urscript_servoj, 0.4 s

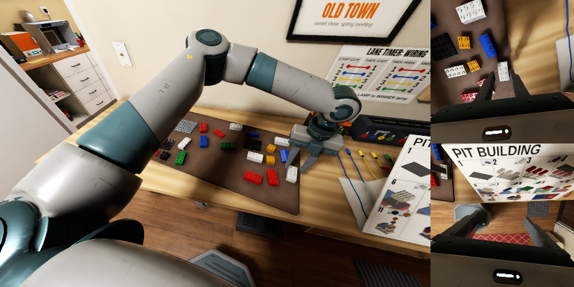R joints -6 119 23 119 -58 89 -144, 415 -438 253, 0 0 -100, 0 -100 0, 128. L joints 105 0 -104 92 105 -76 87, 531 -122 57, 0 0 -100, -3 -100 0, 42. Torso joints 652. Base. Head 23 46. Camera 129 29 499, 64 28 -72, 39 -92 0
servoj([-0.1001, 2.0690, 0.4009, 2.0700, -1.0047, 1.5606, -2.5177]) # right
rq_move(0) # right
servoj([1.8381, -0.0016, -1.8200, 1.6069, 1.8314, -1.3228, 1.5116]) # left
rq_move(171) # left
set_torso([0.652])
set_base([0.000, 0.000, 0.0000])
set_head([0.4025, 0.7944])

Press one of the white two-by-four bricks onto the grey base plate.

servoj([-0.1007, 2.0688, 0.4006, 2.0709, -1.0057, 1.5597, -2.5172]) # right
servoj([1.8225, -0.0068, -1.8397, 1.6162, 1.8135, -1.2983, 1.5244]) # left
set_base([0.000, 0.000, 0.0001])
